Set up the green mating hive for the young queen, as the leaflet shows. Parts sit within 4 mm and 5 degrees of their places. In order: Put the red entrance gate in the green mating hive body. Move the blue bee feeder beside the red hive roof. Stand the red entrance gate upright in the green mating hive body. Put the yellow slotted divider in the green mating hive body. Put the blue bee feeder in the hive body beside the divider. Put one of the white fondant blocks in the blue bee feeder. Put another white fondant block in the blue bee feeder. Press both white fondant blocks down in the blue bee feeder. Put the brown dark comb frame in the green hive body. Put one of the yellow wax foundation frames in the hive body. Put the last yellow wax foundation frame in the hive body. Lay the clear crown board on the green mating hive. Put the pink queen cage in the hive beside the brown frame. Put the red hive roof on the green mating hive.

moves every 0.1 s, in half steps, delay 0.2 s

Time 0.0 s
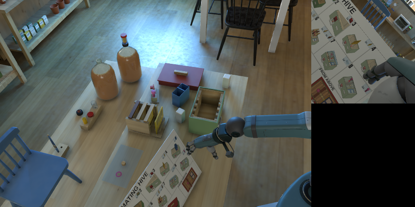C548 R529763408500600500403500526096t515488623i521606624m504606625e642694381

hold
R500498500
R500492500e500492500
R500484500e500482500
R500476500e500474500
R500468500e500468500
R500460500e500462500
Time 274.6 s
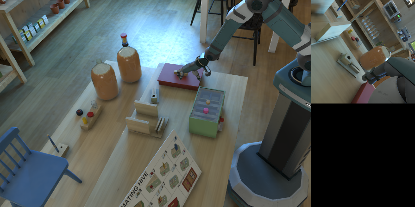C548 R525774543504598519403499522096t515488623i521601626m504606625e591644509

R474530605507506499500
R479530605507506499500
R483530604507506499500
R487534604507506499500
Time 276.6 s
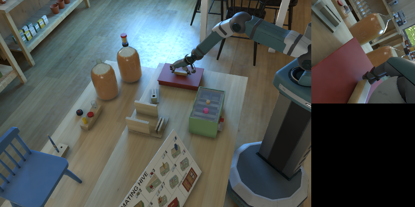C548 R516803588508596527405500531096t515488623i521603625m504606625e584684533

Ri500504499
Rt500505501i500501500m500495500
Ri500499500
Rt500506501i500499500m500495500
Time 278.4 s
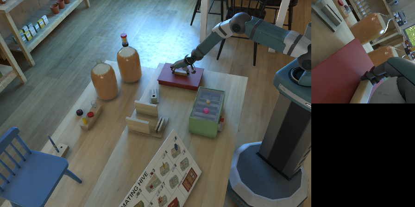C548 R516803588509596527405500531085t515498625i522599626m503597625e584684533

R503460508
R504444515500502500500
R509430537500506500500
R516424562500510500500
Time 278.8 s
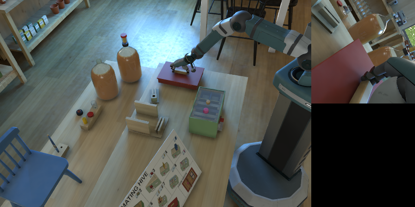C548 R516800588509596527405500531084t516498625i522598627m503597625e585681533

R522426581500512500500
R527432589500514500500
R532434594500514500500
R535434593500514500500
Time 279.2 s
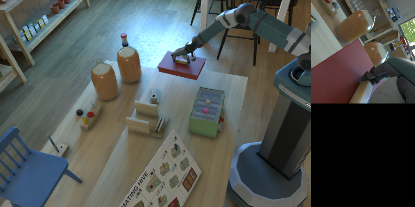C548 R519786599510596527407500536084t516498625i522598627m503597625e589674535

R539436593500514500500
R542438590502514501500
R544436591502512501500
R545436589500512500500
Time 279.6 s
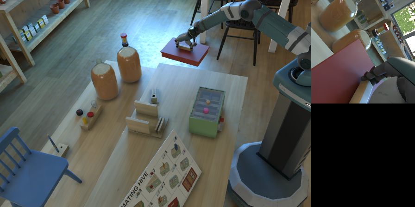C548 R525773618513596525411500546084t516498625i522598627m503597625e595672540

R548436588500514500500t499524501i497489502m502487500
R547442579500512500500
R533460553502508501500
hold
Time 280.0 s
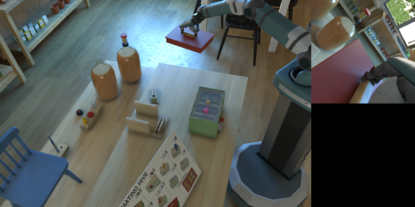C548 R534760636516596524416500554085t516498625i522598627m503597625e601674546

hold
hold
R502498496503496497500t498524500m502486499
R501498494504492495500
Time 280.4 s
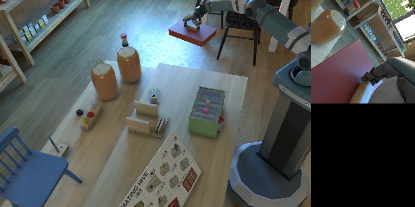C548 R538755643516596524418500557085t516498625i521598626m504597626e603676548

hold
hold
R501498498
hold
